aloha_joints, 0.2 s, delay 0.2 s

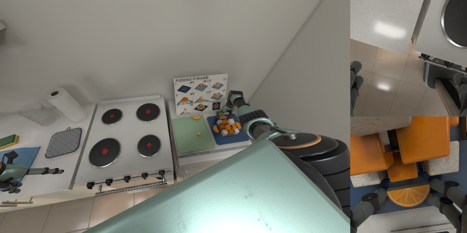R joints 31 38 32 33 -72 -100, 464 -607 29, 0 -1 -100, 39 92 -1, 59, tips 0 -40 145, 12 38 147, -12 33 147. L joints 4 60 107 62 -102 105, 419 457 244, 0 0 -100, 0 -100 0, 126, tips 0 75 145, 12 -74 147, -12 -74 147. Torso joints 888. Base. Head -24 54. Camera 120 -29 790, 54 -24 -81, -41 -91 0
[0.061, 1.039, 1.875, 1.076, -1.782, 1.838, 1.00, 0.000, 0.075, 0.145, 0.012, -0.074, 0.147, -0.012, -0.074, 0.147, 0.536, 0.656, 0.559, 0.576, -1.256, -1.741, 0.47, 0.000, -0.040, 0.145, 0.012, 0.038, 0.147, -0.012, 0.033, 0.147, 0.888, 0.000, 0.000, 0.000, -0.419, 0.937]

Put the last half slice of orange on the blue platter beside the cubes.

[0.060, 1.041, 1.876, 1.078, -1.780, 1.839, 1.00, 0.000, 0.075, 0.145, 0.012, -0.074, 0.147, -0.012, -0.074, 0.147, 0.463, 0.680, 0.737, 0.604, -1.352, -1.671, 0.57, 0.000, -0.044, 0.145, 0.012, 0.044, 0.147, -0.012, 0.044, 0.147, 0.888, 0.000, 0.000, 0.000, -0.419, 0.937]
